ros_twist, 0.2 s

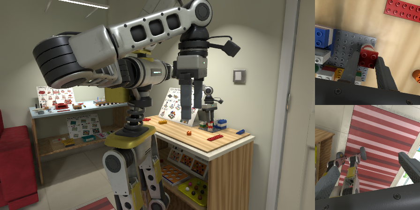R 349 -331 350, 0 0 -100, 0 -100 0, 110. L 281 529 91, 10 -7 -99, -51 -86 1, 31. Base. Camera 448 -770 442, -39 90 -18, 92 40 -2

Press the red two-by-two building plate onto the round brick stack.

right_twist: {linear: {x: 0.000, y: 0.000, z: 0.000}, angular: {x: 0.00, y: 0.00, z: 0.00}}
right_gripper: {position: 0.110}
left_twist: {linear: {x: 0.000, y: 0.001, z: -0.017}, angular: {x: 0.00, y: 0.00, z: 0.00}}
left_gripper: {position: 0.000}
cmd_vel: {linear: {x: 0.000, y: 0.000}, angular: {z: 0.00}}
